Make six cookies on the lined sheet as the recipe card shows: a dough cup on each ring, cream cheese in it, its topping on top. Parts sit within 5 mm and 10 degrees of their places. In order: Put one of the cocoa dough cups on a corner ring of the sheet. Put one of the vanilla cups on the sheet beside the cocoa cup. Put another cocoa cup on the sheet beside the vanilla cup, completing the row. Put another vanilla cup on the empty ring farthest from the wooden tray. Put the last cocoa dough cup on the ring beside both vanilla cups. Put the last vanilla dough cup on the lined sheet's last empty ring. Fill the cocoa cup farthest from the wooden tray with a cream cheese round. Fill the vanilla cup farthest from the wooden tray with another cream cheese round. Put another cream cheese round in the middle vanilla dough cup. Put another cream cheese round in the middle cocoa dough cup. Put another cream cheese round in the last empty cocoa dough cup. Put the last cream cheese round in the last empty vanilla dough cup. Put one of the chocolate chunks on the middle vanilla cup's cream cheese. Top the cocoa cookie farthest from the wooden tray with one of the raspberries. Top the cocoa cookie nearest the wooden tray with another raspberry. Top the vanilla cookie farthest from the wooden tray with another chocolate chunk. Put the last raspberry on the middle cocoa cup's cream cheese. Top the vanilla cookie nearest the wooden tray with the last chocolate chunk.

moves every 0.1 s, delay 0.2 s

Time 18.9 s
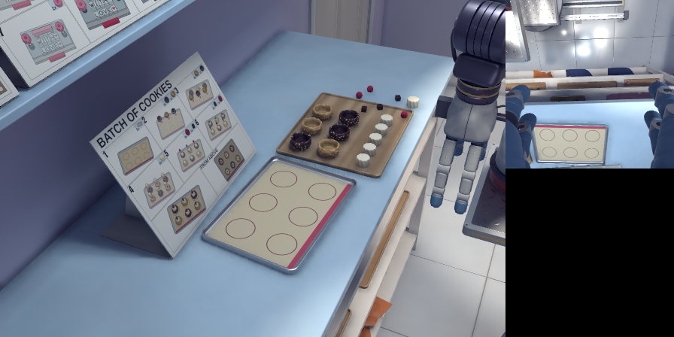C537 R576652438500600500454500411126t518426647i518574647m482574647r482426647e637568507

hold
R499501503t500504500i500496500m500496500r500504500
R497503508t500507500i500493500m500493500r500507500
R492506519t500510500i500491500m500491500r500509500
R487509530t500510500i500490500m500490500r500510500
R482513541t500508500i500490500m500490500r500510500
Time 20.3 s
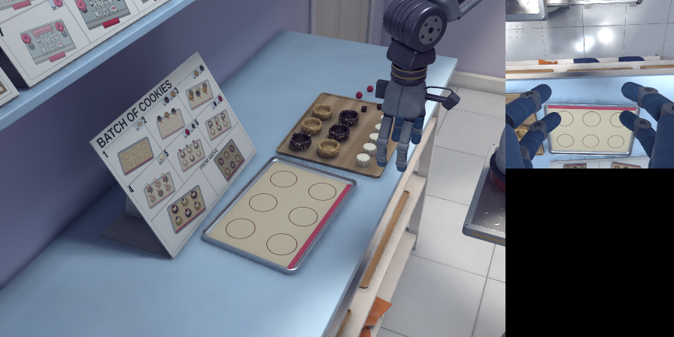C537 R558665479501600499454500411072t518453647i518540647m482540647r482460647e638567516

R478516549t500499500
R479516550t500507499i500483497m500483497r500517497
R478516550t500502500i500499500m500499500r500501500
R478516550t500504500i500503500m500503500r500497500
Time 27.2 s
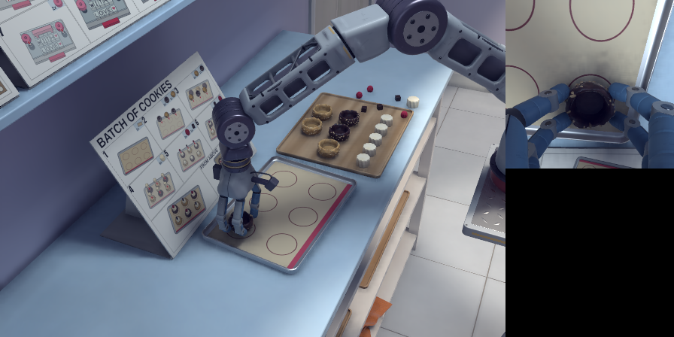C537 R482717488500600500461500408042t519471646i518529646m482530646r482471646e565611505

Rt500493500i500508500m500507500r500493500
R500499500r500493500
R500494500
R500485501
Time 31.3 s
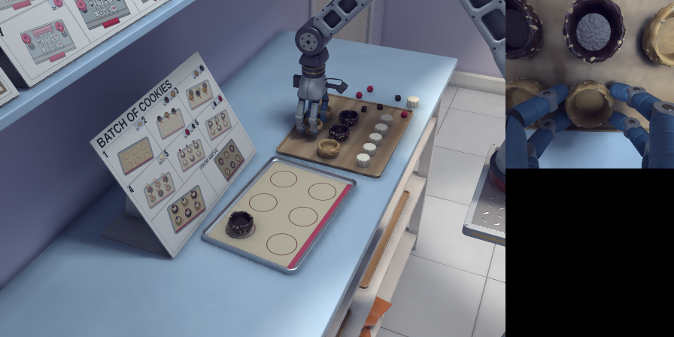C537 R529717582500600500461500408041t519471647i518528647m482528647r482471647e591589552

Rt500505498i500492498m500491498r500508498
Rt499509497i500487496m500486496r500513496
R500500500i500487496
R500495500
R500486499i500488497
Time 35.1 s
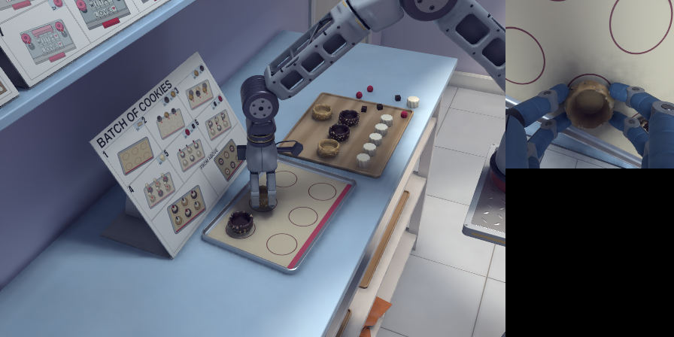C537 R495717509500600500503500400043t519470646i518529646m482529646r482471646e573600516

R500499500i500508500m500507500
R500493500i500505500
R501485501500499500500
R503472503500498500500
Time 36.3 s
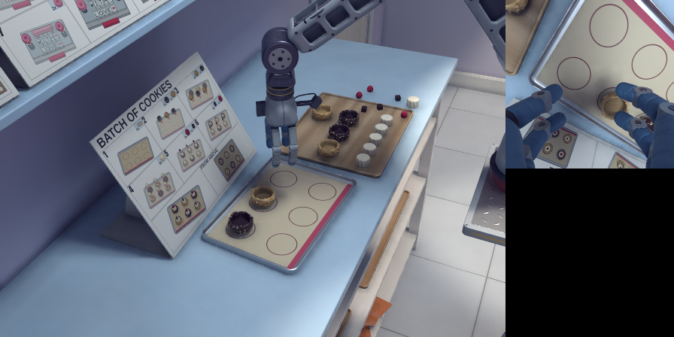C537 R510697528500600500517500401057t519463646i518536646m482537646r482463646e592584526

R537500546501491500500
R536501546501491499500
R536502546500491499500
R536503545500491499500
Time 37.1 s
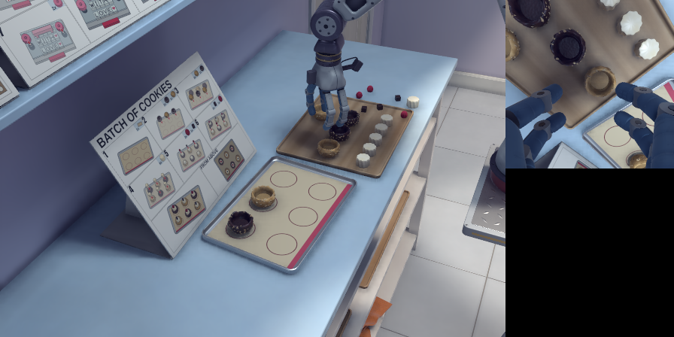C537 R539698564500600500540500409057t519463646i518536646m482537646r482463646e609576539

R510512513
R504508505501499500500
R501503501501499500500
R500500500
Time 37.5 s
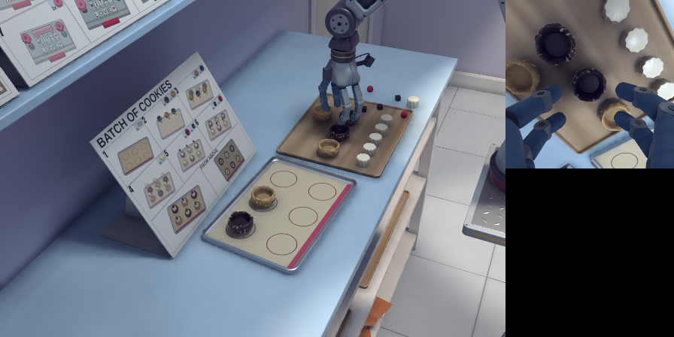C537 R546703573500600499545499411057t519463646i518536646m482537646r482463646e609577543

hold
hold
R500505500
R500511500
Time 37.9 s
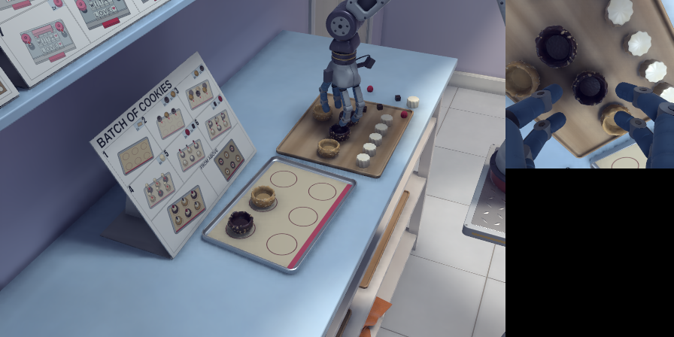C537 R546703573500600500546500411057t519463646i518536646m482537646r482463646e609577542

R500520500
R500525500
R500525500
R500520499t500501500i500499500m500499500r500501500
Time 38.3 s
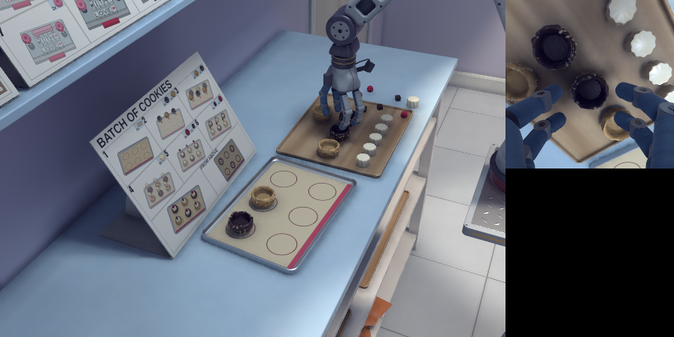C537 R546709573500600500546500411057t519463646i518536646m482537646r482463646e605579545

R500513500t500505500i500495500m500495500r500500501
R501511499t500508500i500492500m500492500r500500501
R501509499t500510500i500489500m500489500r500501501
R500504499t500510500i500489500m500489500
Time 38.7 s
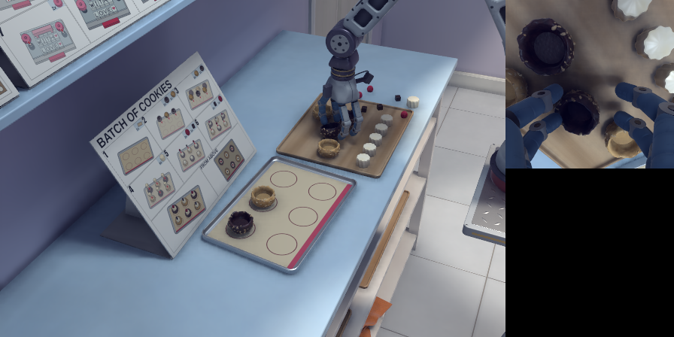C537 R546715573499600501545501411052t519466646i518534646m482534646r482458646e602581546

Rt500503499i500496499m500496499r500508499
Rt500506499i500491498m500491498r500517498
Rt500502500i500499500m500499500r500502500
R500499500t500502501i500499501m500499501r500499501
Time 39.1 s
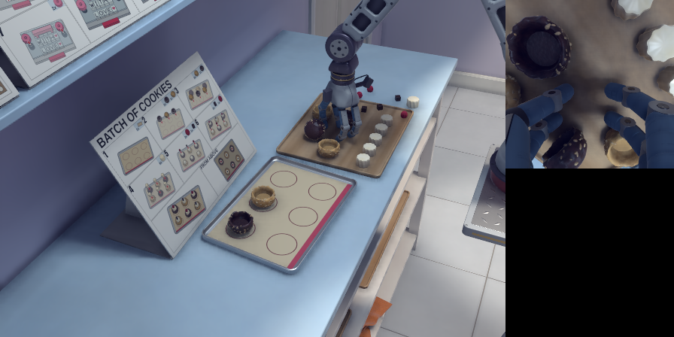C537 R546717573500600500546500411032t519475646i518524646m482524646r482463646e601582546

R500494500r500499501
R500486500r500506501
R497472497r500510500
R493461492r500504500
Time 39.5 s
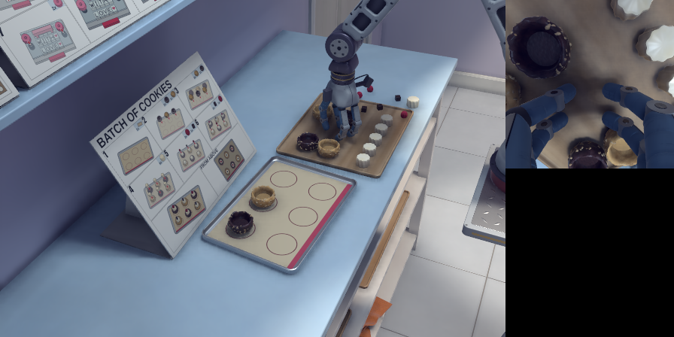C537 R546716573500600500546500411028t519478646i518522646m482522646r482467647e603581546

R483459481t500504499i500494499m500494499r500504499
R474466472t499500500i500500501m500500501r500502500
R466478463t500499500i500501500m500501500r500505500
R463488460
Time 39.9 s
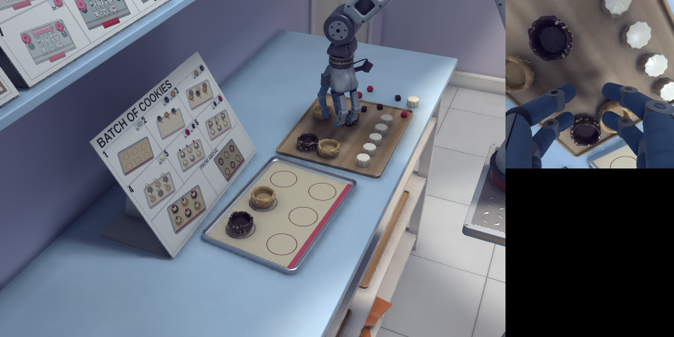C537 R542701568500600500545500411024t519480646i518519646m482519646r482474647e608577539

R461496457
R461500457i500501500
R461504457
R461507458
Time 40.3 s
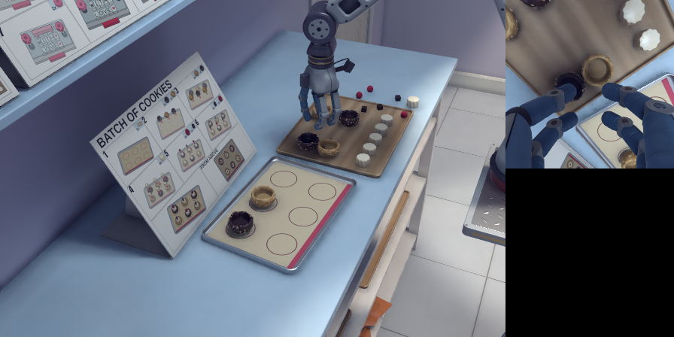C537 R527696552500600501546500411027t519478646i518521646m482522646r482478647e601579533

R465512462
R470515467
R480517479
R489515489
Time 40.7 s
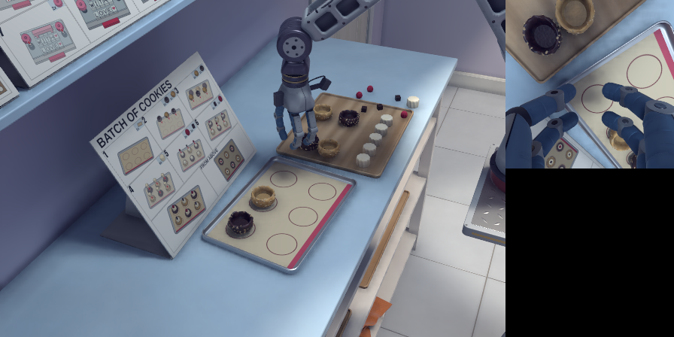C537 R512700535501600501546500411028t519478646i518522646m482522646r482478647e589586527

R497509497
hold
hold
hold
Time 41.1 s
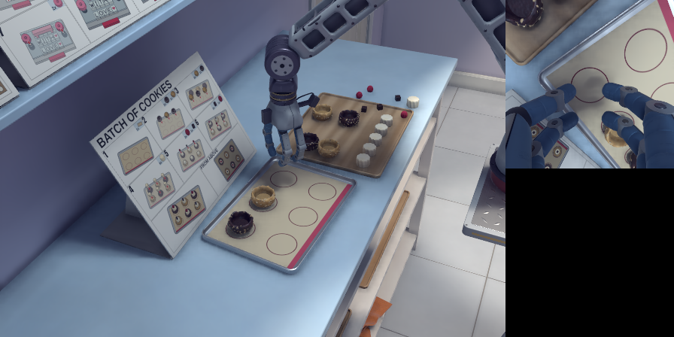C537 R508705531500600500546500411028t519478646i518522646m482522646r482478647e586588526

R500494500
R500487501t500498500i500502500m500503500r500498500
R504482508500503500500t500494500i500506500m500506500r500494500
R509482516500506500500t500491500i500509500m500509500r500491500
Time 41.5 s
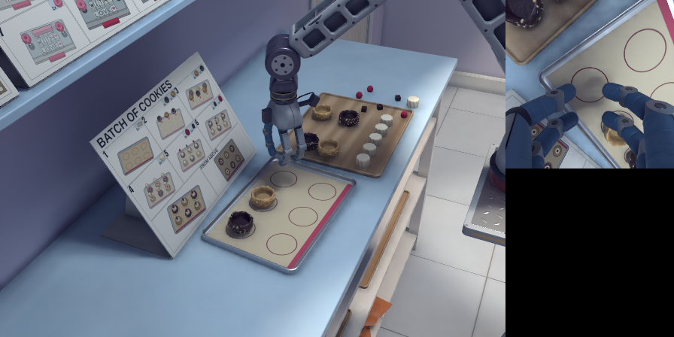C537 R508702531500600500546500411029t519477646i518522646m482522646r482478647e587587526

R514486524500512500500t500490500i500511500m500510500r500489500
R516492528500517500500t500491500i500510500m500510500r500490500
R516497530500519500500
R515498528500519500500
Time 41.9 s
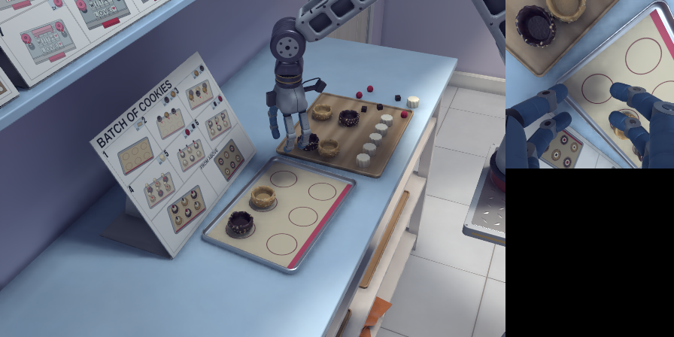C537 R513697540500600500532500405051t519466646i518533646m482533646r482467647e593584530

R515500527500520500500
R515500527500520500500
R515502527500520500500
R514504527500519499500
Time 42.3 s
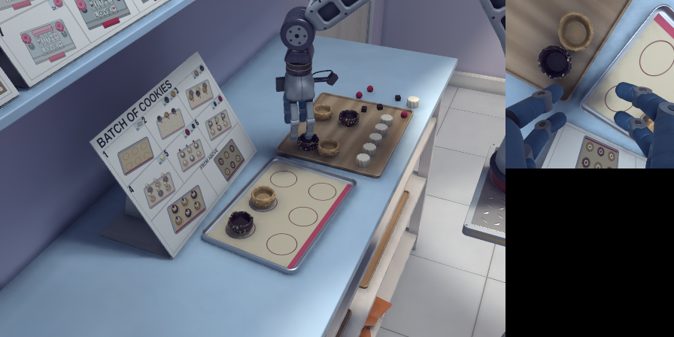C537 R519697551500600500504500400057t519463646i518536646m482537646r482464647e597582534

R514508527500519500500
R514513525500518500500
R511514518500515500500
R505514510500510499500
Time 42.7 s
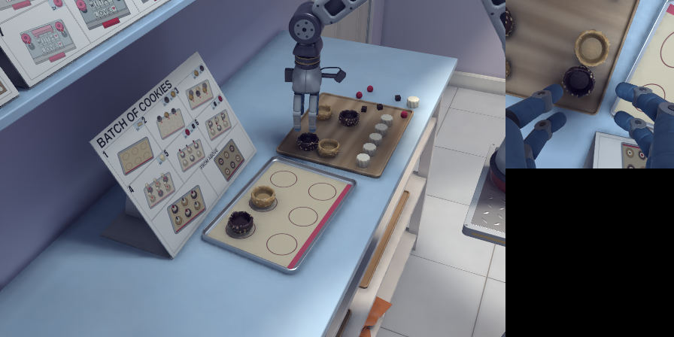C537 R525700562500600500478499402057t519463646i518537646m482537646r482463647e598581539

hold
R500504501
hold
hold
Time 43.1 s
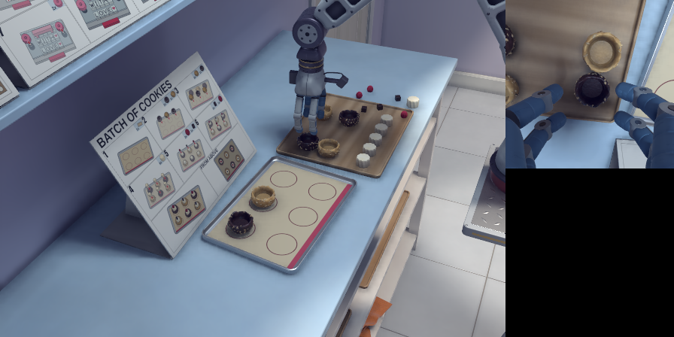C537 R526703564500600500469500405057t519463646i518537646m482537646r482463647e597582541

hold
R499505498
R498511498
R497519498
R497524499
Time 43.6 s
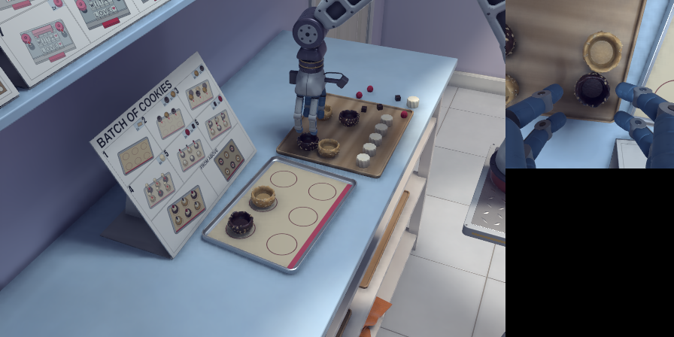C537 R526705564500600500469500405057t519463646i518537646m482537646r482463647e596583541

R498525499
R499520500t500502500i500498500m500498500r500502500
R500514500t500505500i500495500m500495500r500505500
R500509500t500508500i500492500m500492500r500509500
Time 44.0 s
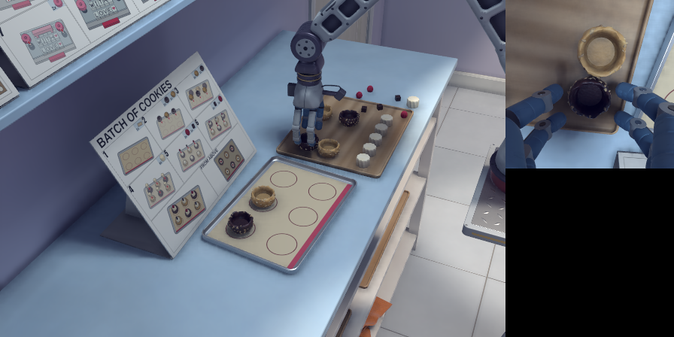C537 R525714563501600500469500405057t519463646i518537646m482537646r482463647e591587542

R501505500t500510500i500490500m500490500r500511500
Rt500504500i500496500m500496500r500504500
R500501500t500503499i500494499m500494499r500506498
Rt500506498i500489497m500489497r500511497
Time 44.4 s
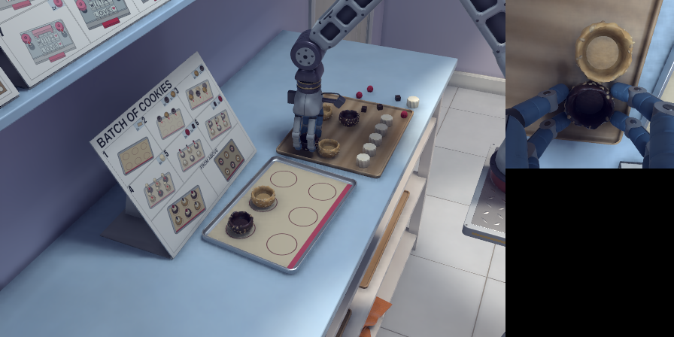C537 R525717564500600500469500405041t519472647i518529647m482529647r482472647e590588543

Rt500508497i500486496m500487496r500513496
R500499500t500508498m500488497
R500494500i500488497
R500487500
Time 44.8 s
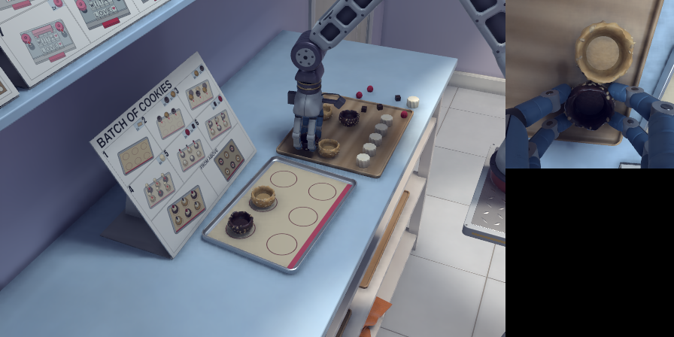C537 R525717563500600500469500405038t519473646i518528646m482527646r482473646e589588543

R499476498
R498466494500501500500
R492460485500502500500
R486463475500503500500
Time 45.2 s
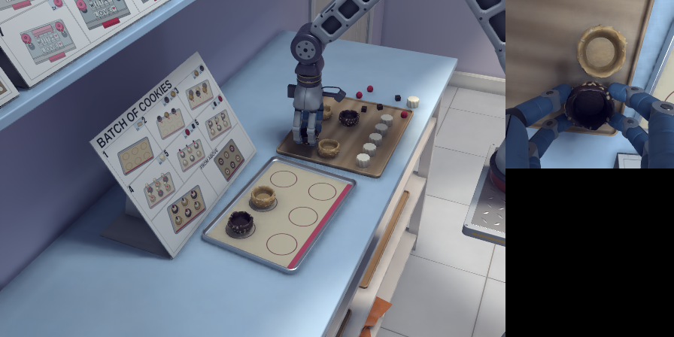C537 R525708562500600500469500405038t519473646i518528646m482527646r482473646e594585541

R481473464500503500500
R478484457500503500500
R475496454500503500500
R476504454500503500500
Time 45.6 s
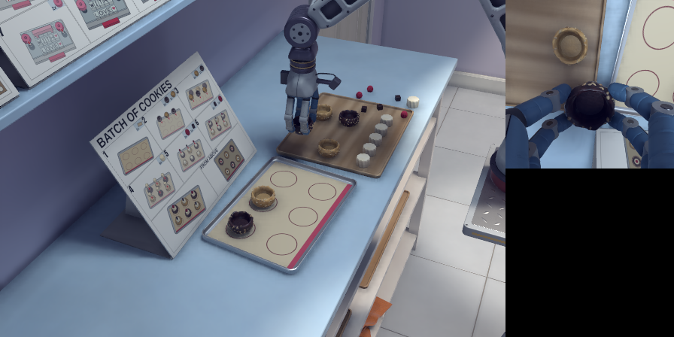C537 R518697549500600500465500406038t519473646i518528646m482527646r482473646e596582534

R479512460
R483518468499502500500
R490519481
R495515492
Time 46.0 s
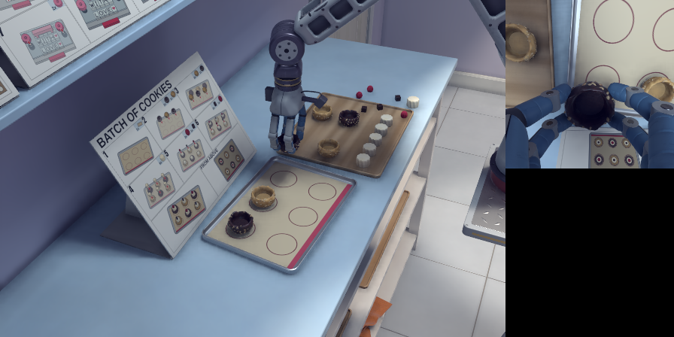C537 R509701533501600500462501407038t519473646i518528646m482527646r482473646e588586527

R499508498
hold
R500499500500501501500
hold
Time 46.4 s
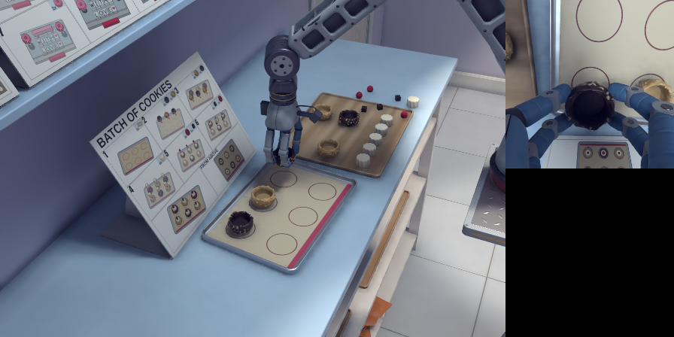C537 R508705531500600500461500408038t519473646i518528646m482527646r482473646e586588527

hold
hold
R500508500
R500517500
R500525500
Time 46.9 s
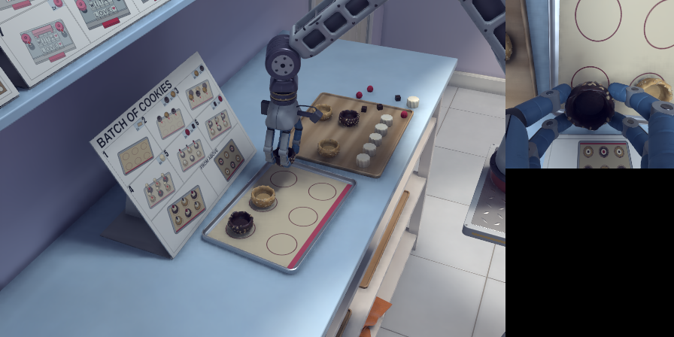C537 R508705531500600500461500408038t519473646i518528646m482527646r482473646e586588527

R500526500t500505499i500491498m500492498r500509498
R500522500t500502500i500497500m500497500r500503500
R500513500t500499500i500501500m500501500r500499500
R500506500
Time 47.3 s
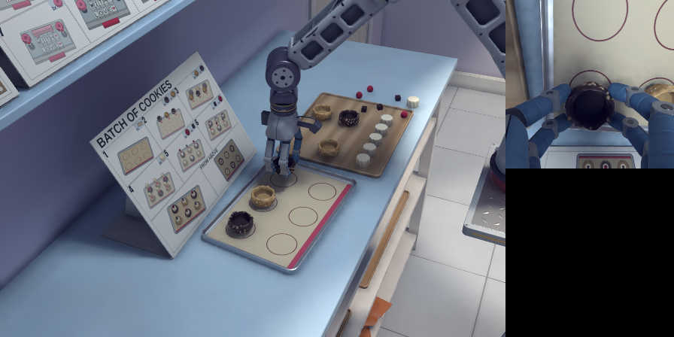C537 R508715531500600500461500408039t519473646i518528646m482527646r482472646e581592527

R499503500t500499500i500501500m500501500
Rr500499500
Rt500497500i500503500m500503500r500497500
Rt500492500i500507500m500507500r500492500
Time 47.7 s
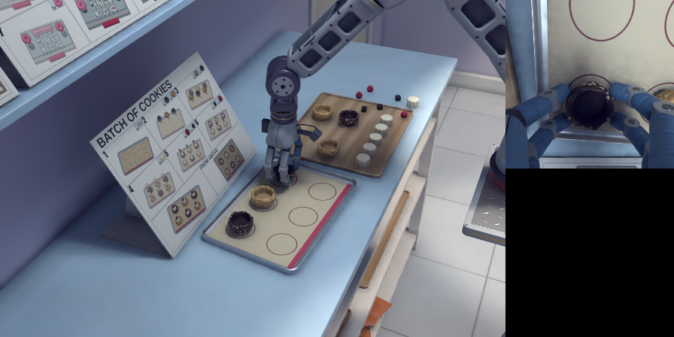C537 R508717531500600500461500408042t519471646i518530646m482529646r482471646e580593527

R500499500t500492500i500507500m500507500
R500495500t500495500
R501488500
R502475501
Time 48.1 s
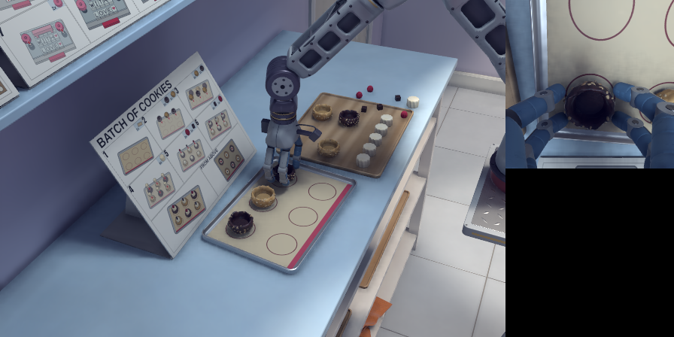C537 R508717531500600500461500408056t519464646i518536646m482535646r482464646e580593527

R505465504
R514460512500501500500
R524464520500503499500
R533473527500503499500
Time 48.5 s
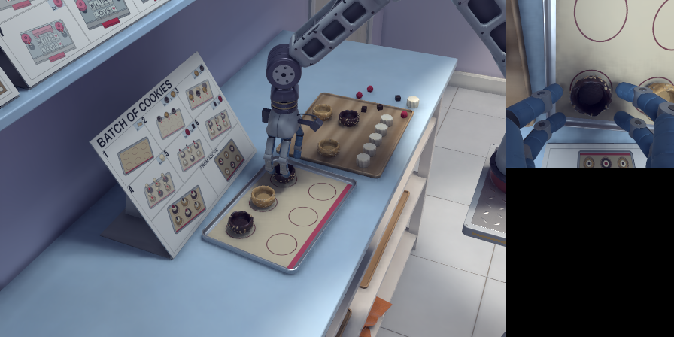C537 R509706532499600500461500408057t519463646i518537646m482536646r482463646e588587527

R538485531500503499500
R542495534500503500500
R541503534500503500500
R537509530500503499500
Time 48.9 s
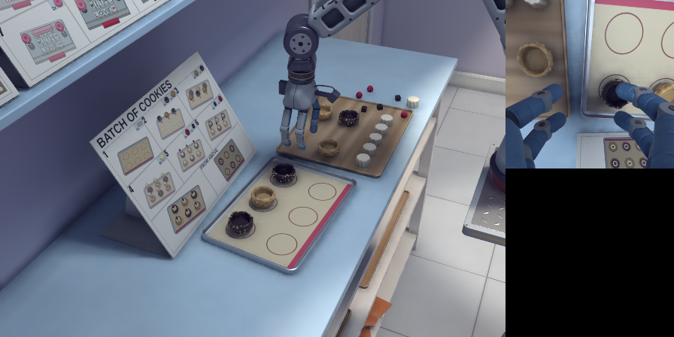C537 R523697543500600500457500410058t519463646i518537646m482536646r482463646e601579531

R530514524501502499500
R519515516
R509513508500501500500
R503508502
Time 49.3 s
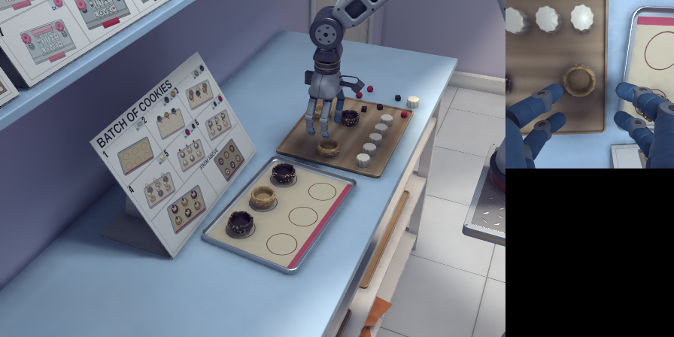C537 R536701555500600500454500411058t519463646i518537646m482536646r482463646e606577535

R501503500
hold
hold
R499505500
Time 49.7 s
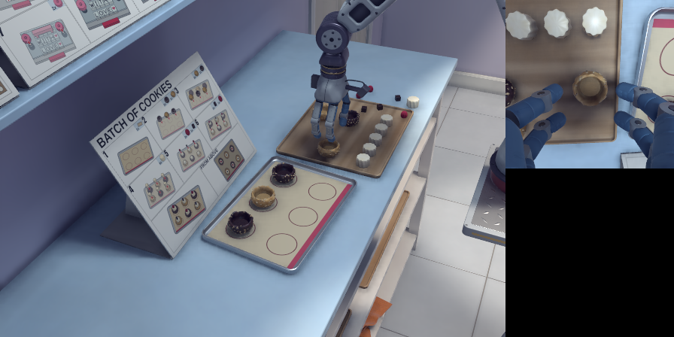C537 R538703556500600499453499412058t519463646i518537646m482536646r482463646e606577536

R499512500
R499520500
R499524500
R499524500
